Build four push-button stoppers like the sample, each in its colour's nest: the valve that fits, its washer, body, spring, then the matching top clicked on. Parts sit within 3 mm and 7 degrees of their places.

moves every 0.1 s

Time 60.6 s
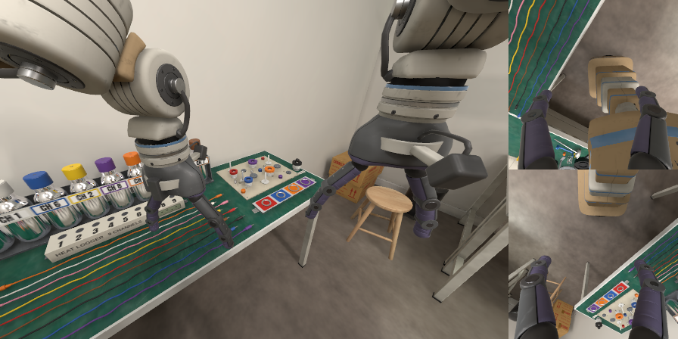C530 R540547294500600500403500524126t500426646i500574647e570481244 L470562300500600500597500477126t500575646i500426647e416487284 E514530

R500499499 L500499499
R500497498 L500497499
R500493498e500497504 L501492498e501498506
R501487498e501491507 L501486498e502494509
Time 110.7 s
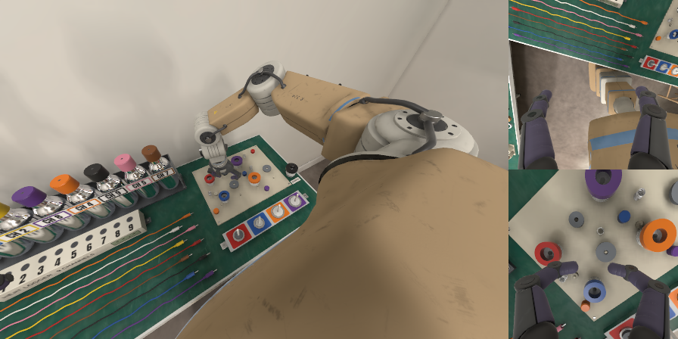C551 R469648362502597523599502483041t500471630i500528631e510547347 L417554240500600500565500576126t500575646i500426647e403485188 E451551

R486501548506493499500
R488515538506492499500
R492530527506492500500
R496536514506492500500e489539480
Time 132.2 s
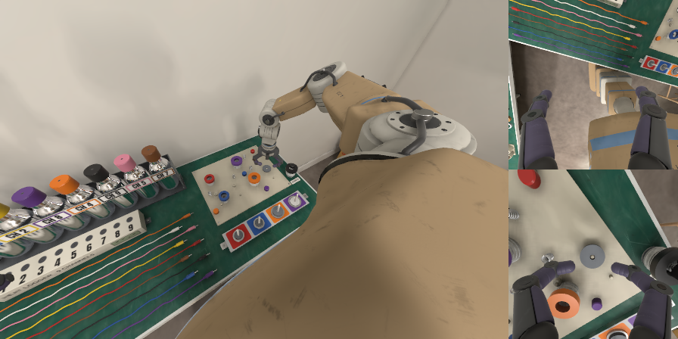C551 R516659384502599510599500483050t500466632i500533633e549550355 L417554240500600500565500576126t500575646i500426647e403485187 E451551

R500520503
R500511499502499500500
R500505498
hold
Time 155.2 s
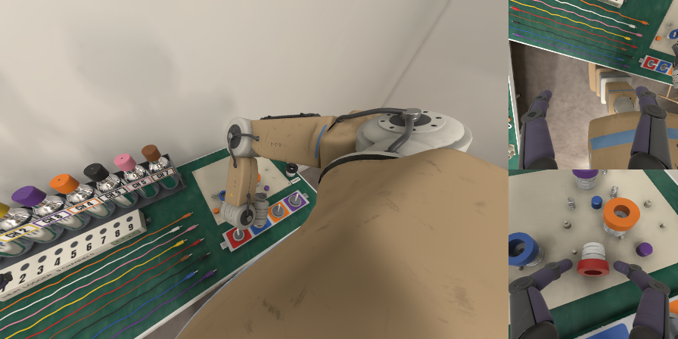C551 R494661343487575565598500519060t500461638i500538639e497569330 L417554241500600500565500576126t500575646i500426647e403485188 E451551

hold
hold
hold
R501500499t500504497i500492492
R501501498t500512492i500488492
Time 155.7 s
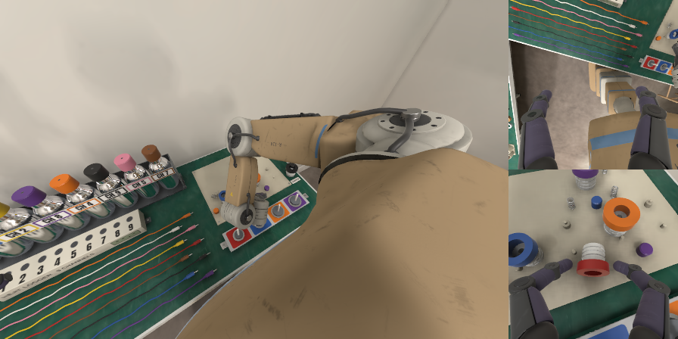C551 R494661344487575565598500519060t500461638i500538639e497569330 L417554240500600500565500576126t500575646i500426647e403485188 E451551

Ri500489494
Ri500493498
Rt500500503i500496498
R500497499t500497506i500491496
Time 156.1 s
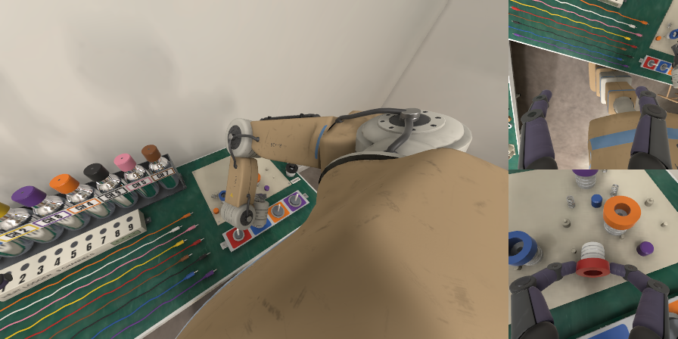C551 R494662343487575565598500519041t500470632i500528632e497569330 L417554241500600500565500576126t500575646i500426647e403484188 E451551

R500493499t500502504i500487494
R501488499499501500500t500506500e494487502
R502480501493503501500t500509496i500490497e500470516
R501475501487505501500t500511491i500491498e514455535
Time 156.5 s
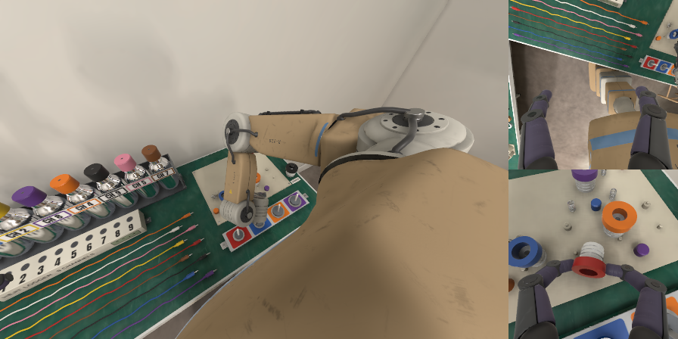C551 R494657344488577562598502518039t500467636i500522629e496563332 L417554241500600500565500576126t500575646i500426647e403485188 E451551

R501473500483506501500i500491499e533452545
R500472498482506502500i500490498e547457545
R500472496482506503500t500508496i500488496e554465538
R499473493482506502500e554474529
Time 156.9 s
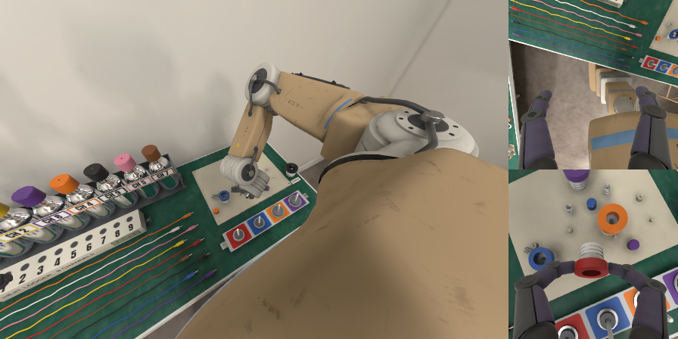C551 R495648343490588546599506509039t500469631i500525632e513546349 L417554240500600500565500576126t500575646i500426647e403485188 E451551

R497475489482506502500e549482521
R496478486482506502500e541488513
R496483482482506502500e533492509
R495488479482506502500e524494505
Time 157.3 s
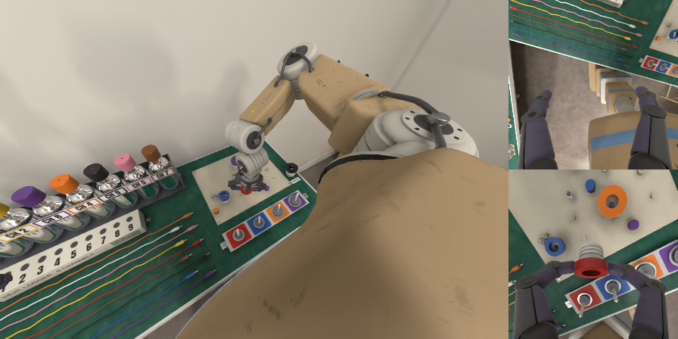C551 R493638336490598519599511497039t500469631i500525632e530540355 L417554240500600500565500576126t500575646i500426647e403485188 E451551

R495493477482506502500
R495497477483506502500
R495499476482506502500
R496499476482506502500
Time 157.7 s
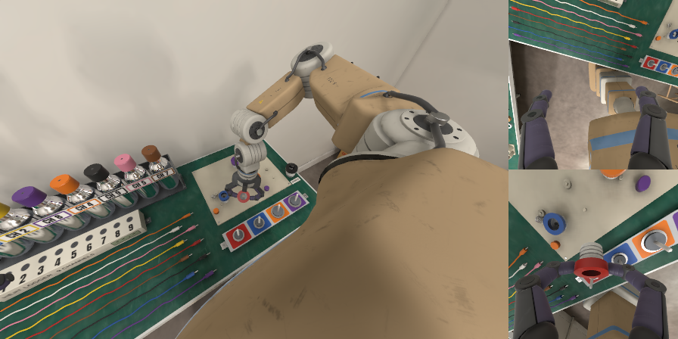C551 R491637328488599498598511486039t500469631i500525632e537541356 L417554240500600500565500576126t500575646i500426647e403485188 E451551

R495498476482506502500
R496499476483507502500
R495499476483506502500
R496500476482506502500
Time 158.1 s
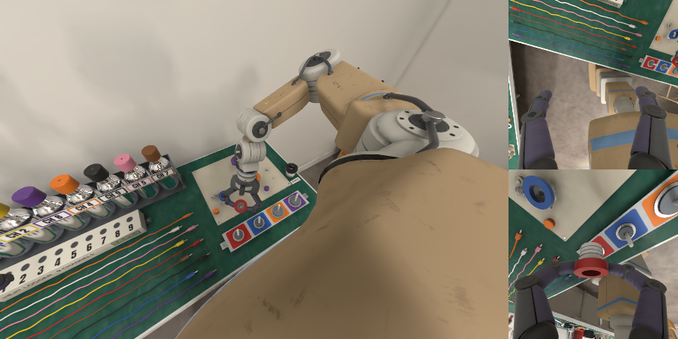C551 R488637316484594471596508473039t500469631i500525632e542544356 L417554240500600500565500576126t500575646i500426647e403485188 E451551

R496500475482506502500
R495501476483506503500
R495503477483506503500
R496506478484506502500
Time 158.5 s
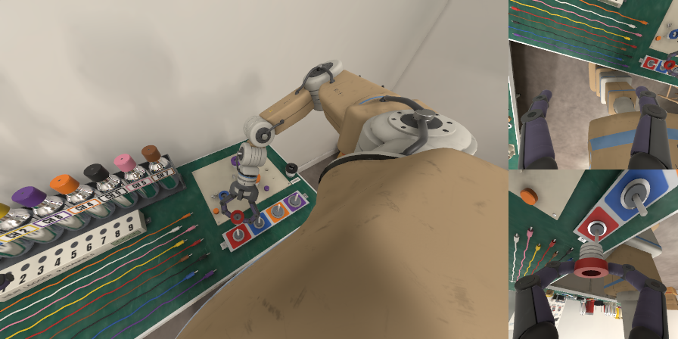C551 R486638305477584450593503464039t500469631i500525632e546550356 L417554240500600500565500576126t500575646i500426647e403485188 E451551

R498507485488504501500
R499506493494502501500t500507498i500486494
R500504497
hold
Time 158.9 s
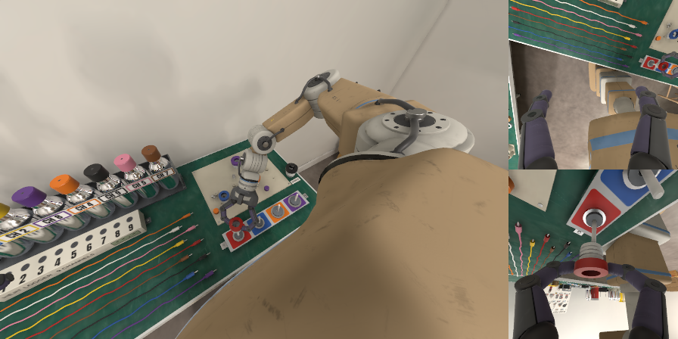C551 R485641301474577442592500460039t500469631i500524631e546554355 L417554240500600500565500576126t500575646i500426647e403485188 E451551

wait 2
R500498499
hold
R499498499
hold
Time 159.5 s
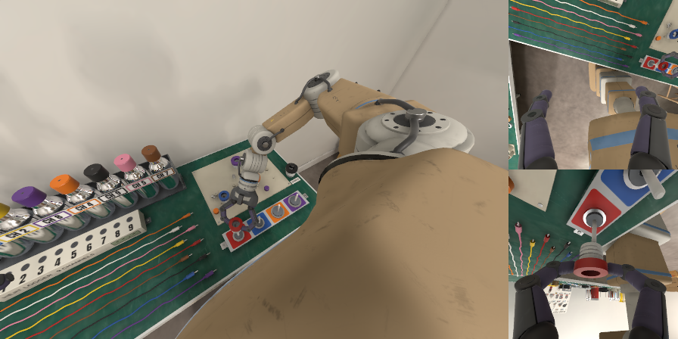C551 R484641301474577442592500460039t500469632i500524631e546554355 L417554241500600500565500576126t500575646i500426647e403485188 E451551

hold
hold
R502498497503500498500
R503499496505500497500
R502502497504500498500
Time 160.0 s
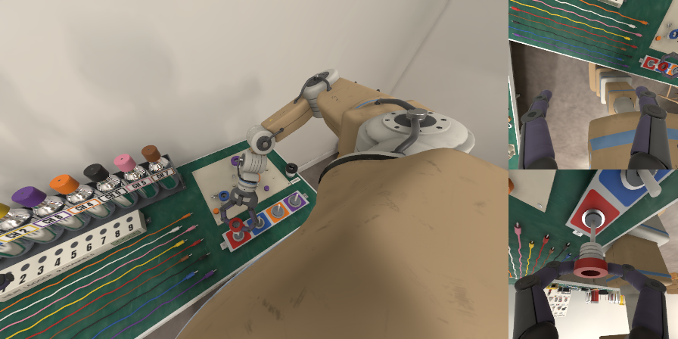C551 R485641301476580445591499460039t500469632i500524631e545553355 L417554240500600500565500576126t500575646i500426647e403485188 E451551

R500506498
R500508499
R501509499
R501514499
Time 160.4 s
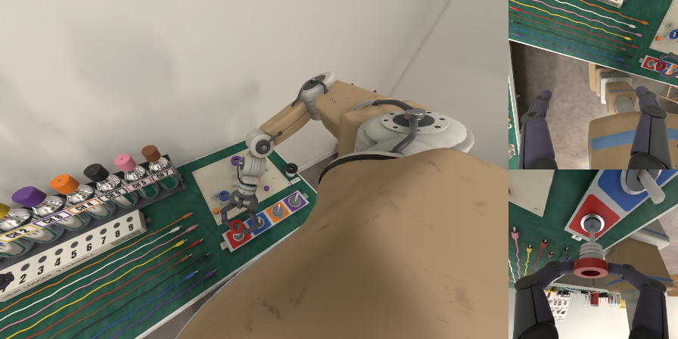C551 R485644301476580445592499460039t500469632i500524631e544555354 L417554241500600500565500576126t500575646i500426647e403485188 E451551

R500518499e491508498
R500519499
R500516500
R501513499
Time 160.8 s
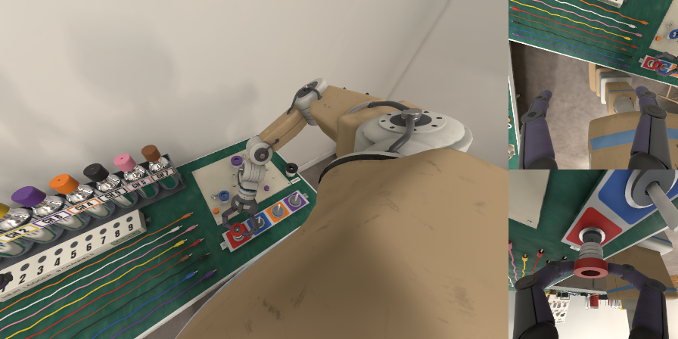C551 R485652301477580445592499460039t500469632i500524631e541559353 L417554240500600500565500576126t500575646i500426647e403485188 E451551

R501510499
R500505499
hold
hold
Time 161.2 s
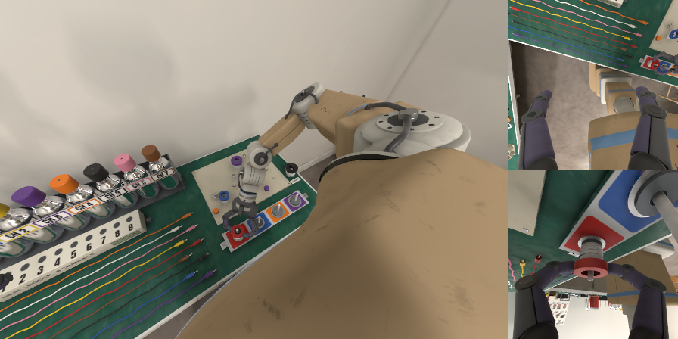C551 R485655301476580445592499460039t500469632i500524631e540561353 L417554240500600500565500576126t500575646i500426647e403485188 E451551

hold
R501499499t500504499i500493498
Rt500500499i500499500
Rt500498503i500502500
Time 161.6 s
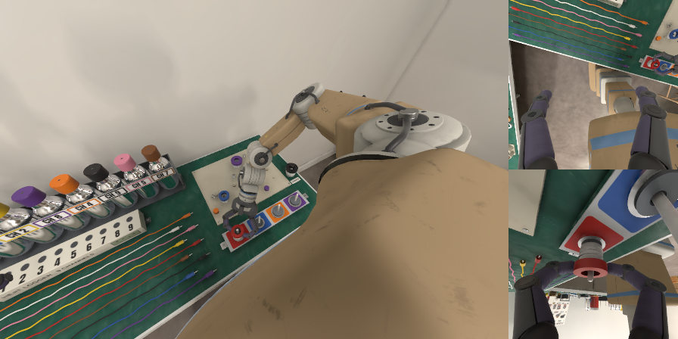C551 R485656301476580445592500460040t500468632i500524631e541561353 L417554240500600500565500576126t500575646i500426647e403485188 E451551

R500496499t500496506i500504500
R500487500502501498500t500492511i500514507
R498477503504503497500t500491510i500514508
R492477516508506495500t500497502i500509506
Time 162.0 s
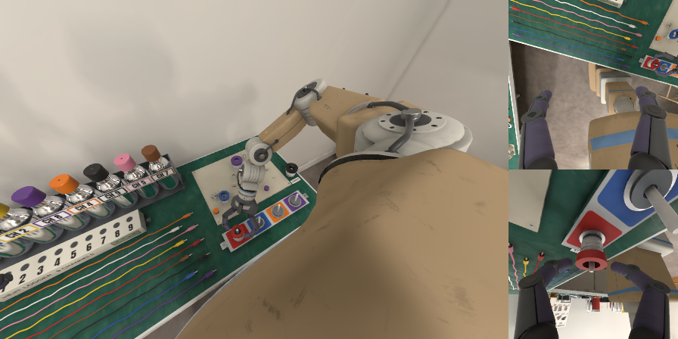C551 R485652301477582447591499459055t500461641i500533635e541558354 L417554240500600500565500576126t500575646i500426647e403485188 E451551

R486482530511509492500t500502496
R482488538513511490500
R481494540513511490500i500499500
R481497542513510491500
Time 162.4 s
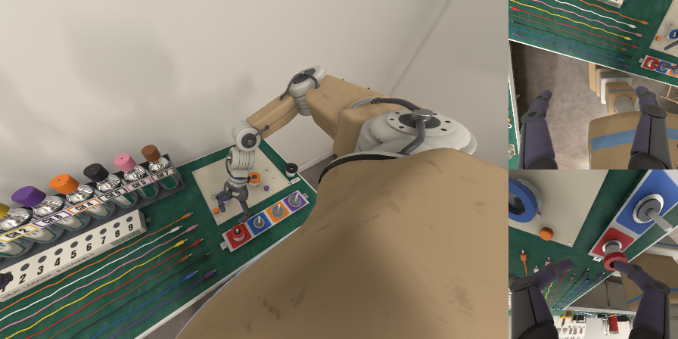C551 R479646315481591464584496446061t500461639i500539639e535551355 L417554241500600500565500576126t500575646i500426647e403485188 E451551

R481498541514510491500
R482499540514510491500e463490493
R482502539514510490500
R485509531514510490500
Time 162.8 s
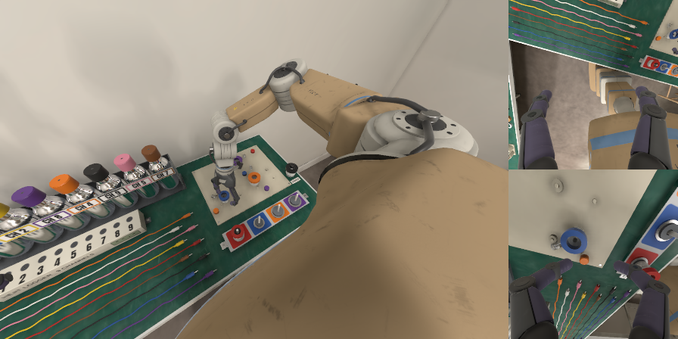C551 R471647335491599486573497432060t500461638i500538639e521547352 L417554240500600500565500576126t500575646i500426647e403485188 E451551

R489514521513510491500
R495514510509507494500
R499510503505503497500
R501505499
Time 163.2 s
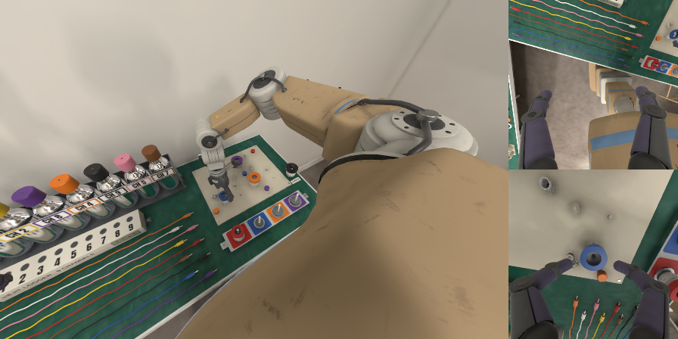C551 R468652342500600499566499425060t500461638i500538639e511550347 L417554240500600500565500576126t500575646i500426647e404484188 E451551

hold
R501499499
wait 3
R501499499
R502499499
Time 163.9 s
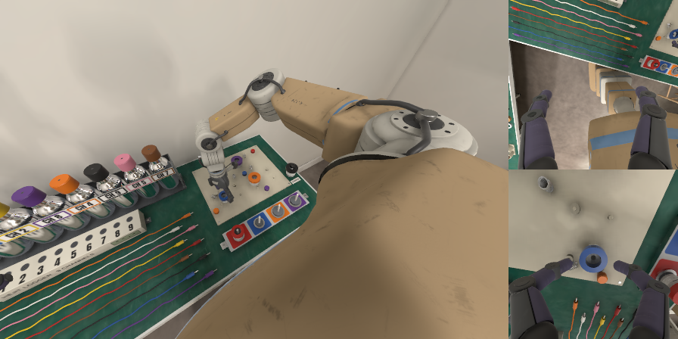C551 R468653342500600500566500425060t500461638i500538639e511550347 L417554240500600500565500576126t500575646i500426647e403485188 E451551

hold
hold
hold
R501509500t500507495i500488492
R501518500t500512492
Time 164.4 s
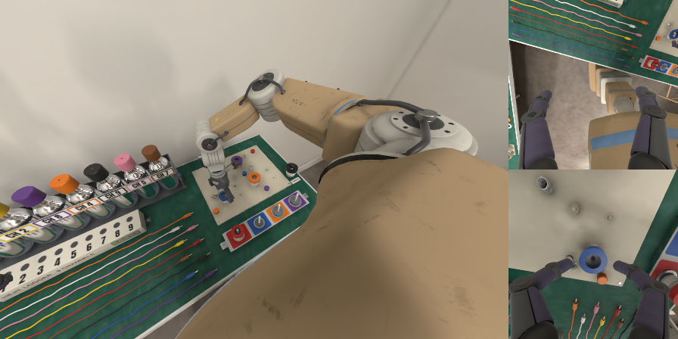C551 R468654342500600500566500425059t500461638i500538639e511552347 L417554240500600500565500576126t500575646i500426647e403485188 E451551

R501516499i500490493
R500508498i500494497
R501503499t500497504i500501500
R501501499t500498506i500496500
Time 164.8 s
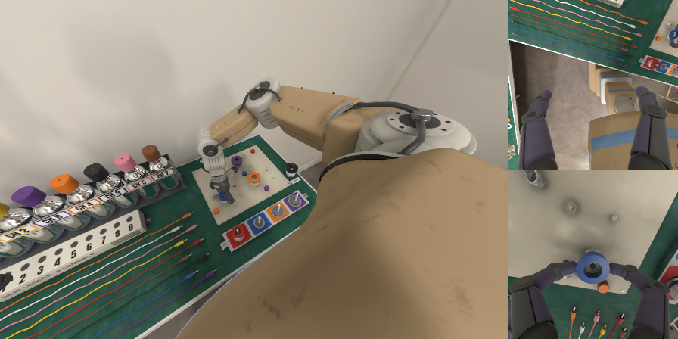C551 R468660342500600500566500425041t500470631i500528631e510555345 L417554240500600500565500576126t500575646i500426647e403485188 E451551

Rt500503504i500492498
R501498499t500505500
R501493499t500508495i500488494
R501486499t500510490
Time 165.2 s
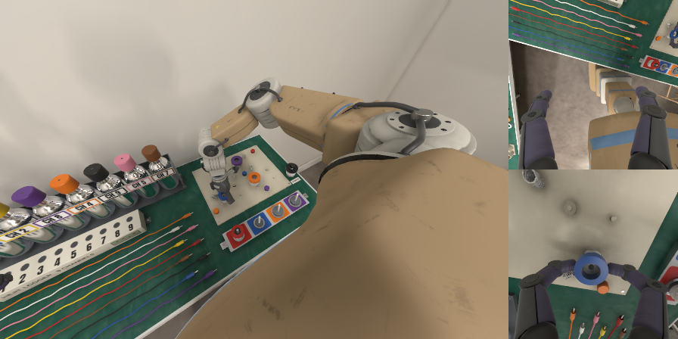C551 R468659342500600500566500425039t500469636i500525631e510554346 L417554240500600500565500576126t500575646i500426647e403485188 E451551

R502476498i500489495
R506469495t500508493
R514465489t500509496i500487496
R522465483t500509497
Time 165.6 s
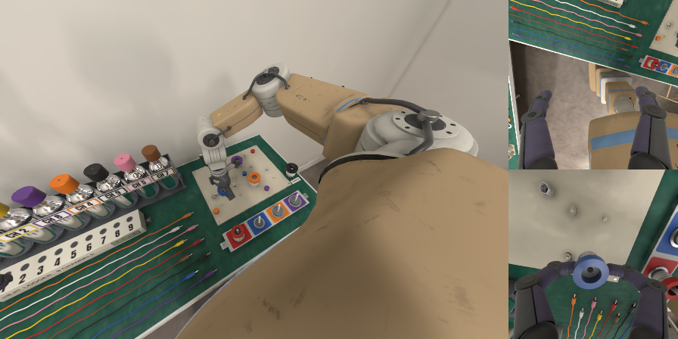C551 R471648340500600500566500425036t500471630i500524629e515547349 L417554240500600500565500576126t500575646i500426647e403485188 E451551

R531471478500500500500e522483511
R536481474e519489508
R539491471e518497506
R540496470e517502505
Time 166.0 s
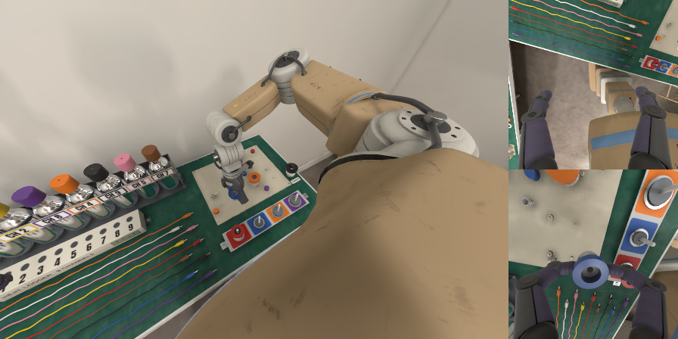C551 R483640331499600501566501425036t500471631i500523629e524542353 L417554240500600500565500576126t500575646i500426647e403485188 E451551

R540499470e514505503
R539500471e510507501
R533501475e507507501
R526502479e503507500
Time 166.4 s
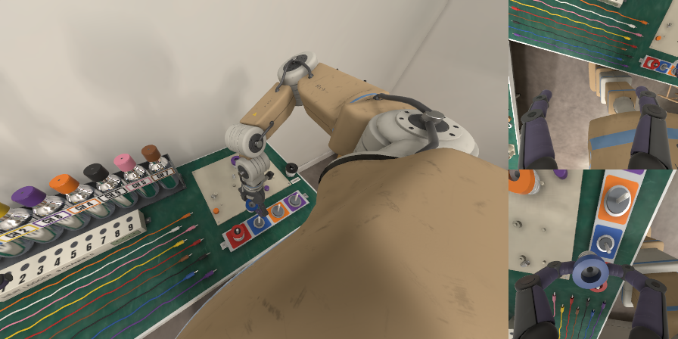C551 R500640318499600500566501425036t500471631i500523629e529545355 L417554240500600500565500576126t500575646i500426647e403485188 E451551

R517504486
R508505493
hold
hold
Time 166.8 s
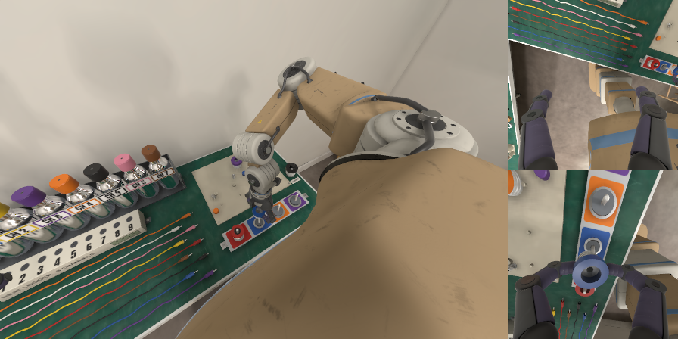C551 R505642315500600500566500425036t500471631i500523629e529547354 L417554241500600500565500576126t500575646i500426647e403484188 E451551

hold
hold
R502499499496500497500
R503499498493500494500t500509498i500487495
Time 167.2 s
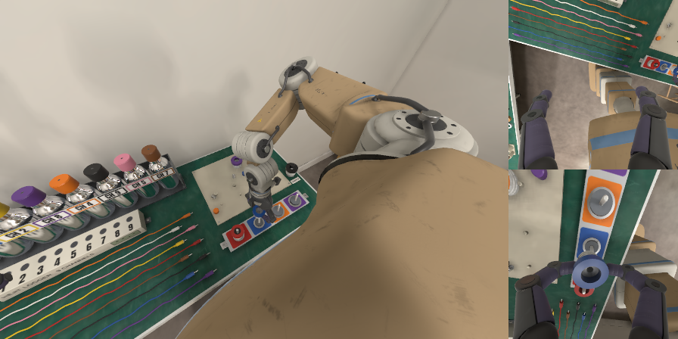C551 R505642314503600496566495425036t500471631i500523629e530547355 L417554241500600500565500576126t500575646i500426647e403485188 E451551

R502499497493500494500
R502499497494500496500
R502504497
R502508498499500499500
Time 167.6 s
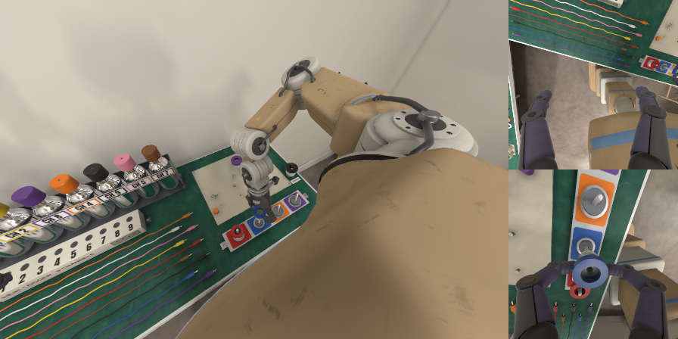C551 R506643313508599489565487425036t500471632i500523629e532547355 L417554240500600500565500576126t500575646i500426647e403484188 E451551

R501510499
R500509499
R500513499
R500518499
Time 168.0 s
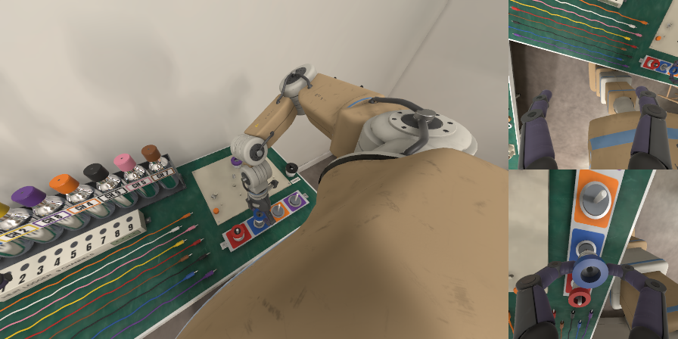C551 R506648313509599489565486425036t500471632i500523629e531551354 L417554240500600500565500576126t500575646i500426647e403484188 E451551

R501519499
R501517499
R501513500i500487494
R500510500
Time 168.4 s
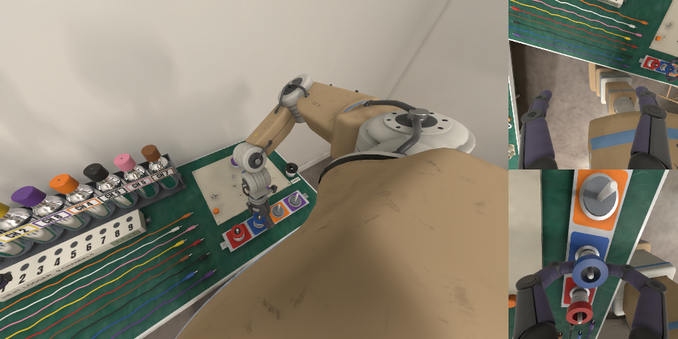C551 R506656314508599489565486425036t500471632i500523629e531556353 L417554240500600500565500576126t500575646i500426647e403484188 E451551

R501505499
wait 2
R500499499t500504499i500493498
Rt500500499i500499500
Rt500498500i500502500
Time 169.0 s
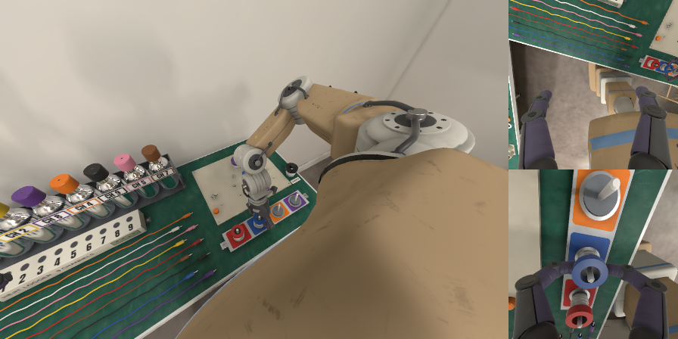C551 R506657314508599489565487425037t500469632i500523629e531557353 L417554241500600500565500576126t500575646i500426647e403485188 E451551

Rt500496500i500504500
Rt500494503i500512506
Rt500488512i500518517
Rt500488514i500513515
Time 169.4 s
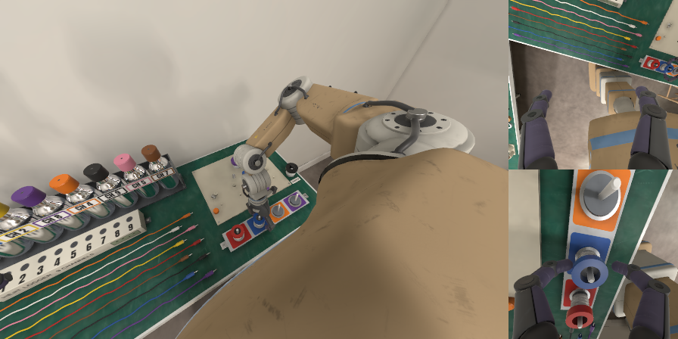C551 R506657314508599489565487425056t500462637i500535637e531557353 L417554240500600500565500576126t500575646i500426647e403484188 E451551

Rt500493510i500509510
Rt500499503i500503503
hold
hold
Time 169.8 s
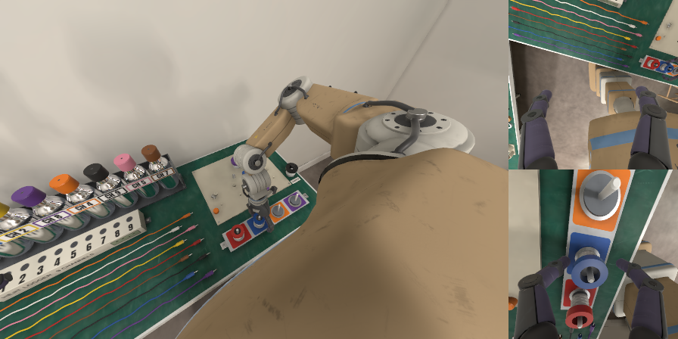C551 R506657314508599489565487425071t500456646i500544646e531557353 L417554240500600500565500576126t500575646i500426647e403484188 E451551

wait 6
R500498499
R500492499
R501481499501501500500
R500475508503502499500
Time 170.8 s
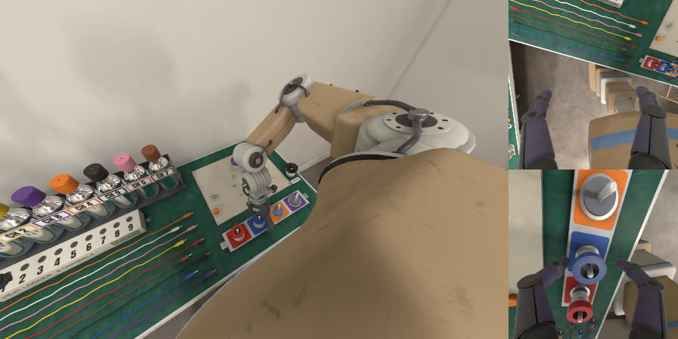C551 R506654314508599490565487425071t500456646i500544646e531555353 L417554240500600500565500576126t500575646i500426647e403484188 E451551

R498476522504503498500e499477504
R496483535505503497500e501478504
R495489541506503497500e503485503
R495494542506503497500e503491502
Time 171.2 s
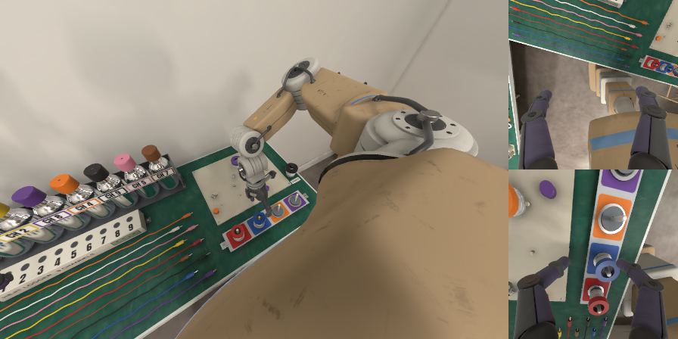C551 R505647327511599496561490422071t500456646i500544646e532547355 L417554241500600500565500576126t500575646i500426647e403485188 E451551

R496496544506503497500e501493501
R496498543506503497500e497494500
R496498542506504497500
R495499542506503498500
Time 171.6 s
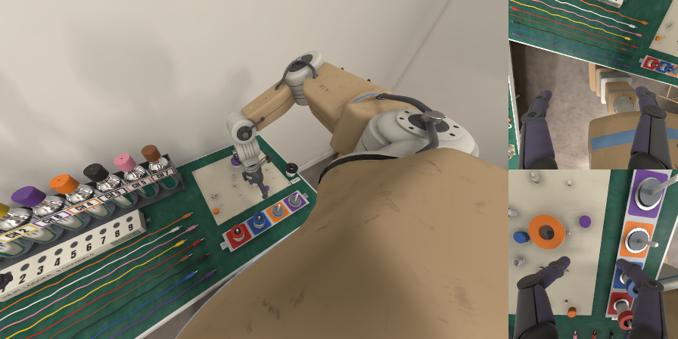C551 R503646346515599503557494418071t500456646i500544646e532544355 L417554240500600500565500576126t500575646i500426647e403485188 E451551

R495501543506503498500
R495503539506503498500
R496506532506503497500
R498509523506503498500
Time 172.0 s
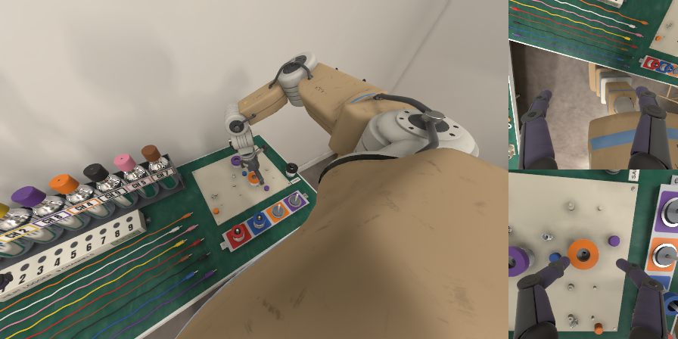C551 R501648361519598509553497415071t500456646i500544646e528545354 L417554240500600500565500576126t500575646i500426647e403485188 E451551

R499509510
R500505501502500500500
R500502499
hold
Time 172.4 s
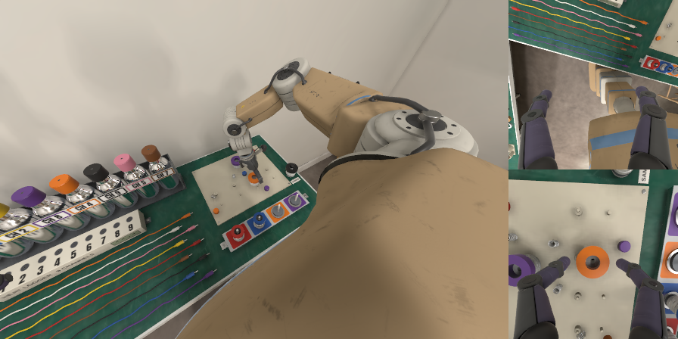C551 R501651366521597512552500414071t500456646i500544646e526547353 L417554240500600500565500576126t500575646i500426647e403485188 E451551

hold
hold
hold
R501509499t500503496i500494492
R501518499t500509491i500488484
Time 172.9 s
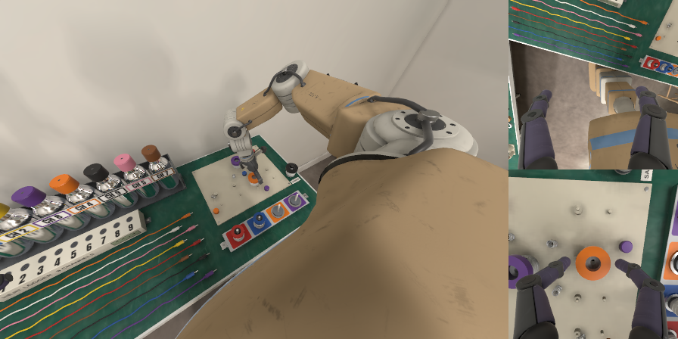C551 R501654366521597512552500414064t500458643i500539642e526548353 L417554240500600500565500576126t500575646i500426647e403485188 E451551

R500516499t500511486i500489486
R500509498t500510492i500501501
Rt500504501i500498505
Rt500503505i500489503
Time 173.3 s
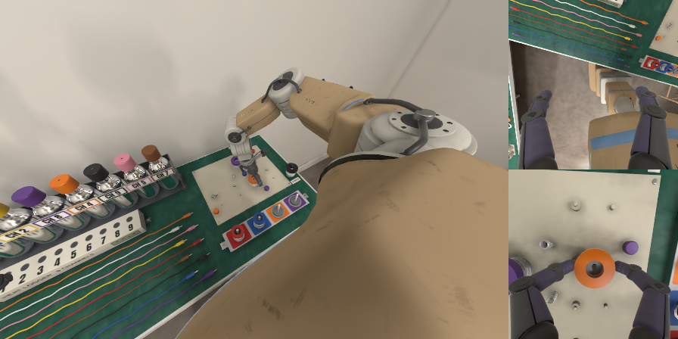C551 R501658366520597513552500414053t500466637i500536638e524552352 L417554240500600500565500576126t500575646i500426647e403485188 E451551

Rt500504504i500482497
R500498499t500505501
R500494499500501500500t500509495i500485492
R501488499t500510494i500487493
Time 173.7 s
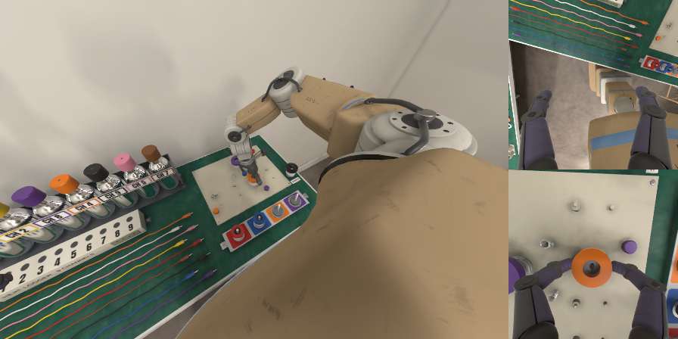C551 R501657366520597513551500414051t500464639i500531637e525551352 L417554240500600500565500576126t500575646i500426647e403485188 E451551

R502477497500502500500
R504468494500504500500i500488496
R509464485500504499500
R515465475500504499500e514479505
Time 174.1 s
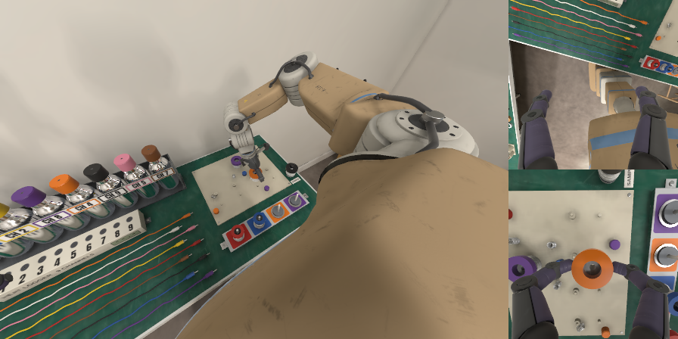C551 R503644362521597512547501412051t500465637i500532636e529545354 L417554240500600500565500576126t500575646i500426647e403485188 E451551

R519473467500504500500e515485504
R523481462500504500500t500509498i500487496e514487503
R525490459499503499500e506492501
R526496458499504499500e502498500
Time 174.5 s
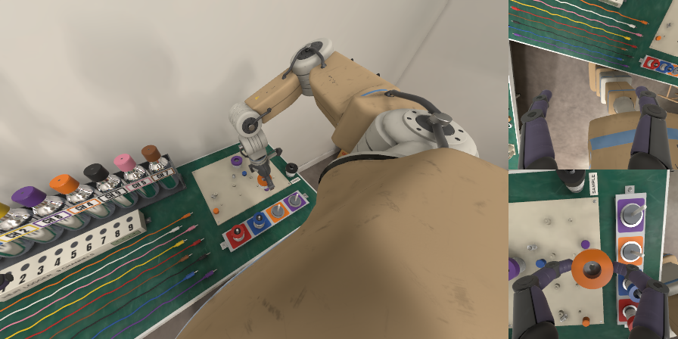C551 R513638346521597511543501410051t500464637i500532635e536539356 L417554240500600500565500576126t500575646i500426647e403485188 E451551

R526499457499504499500e501504500
R525500459499504499500e499507500
R522500464499504500500e495507498
R518502470500503500500
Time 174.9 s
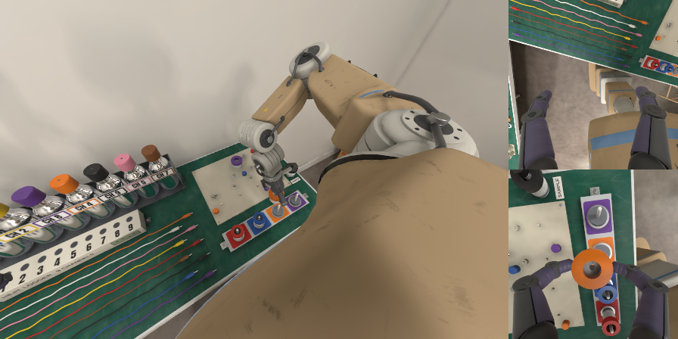C551 R523638330522597510537501407051t500464637i500532635e535540356 L417554240500600500565500576126t500575646i500426647e403484188 E451551

R511504481500502499500
R505505491
R502503496499501500500
hold
